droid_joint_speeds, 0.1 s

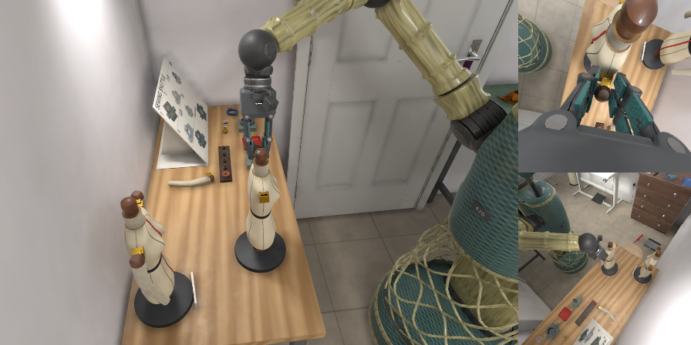R joints 145 37 40 92 -35 -66 127, 780 -206 1098, 10 34 -94, 99 -15 5, 25. Torso joints 484. Base. Camera 953 426 1614, -20 -71 -67, -96 27 0

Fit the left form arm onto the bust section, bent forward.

[0.01, -0.01, -0.02, 0.03, 0.01, 0.03, 0.01, 0.85, -0.020, 0.000, 0.000, 0.00]
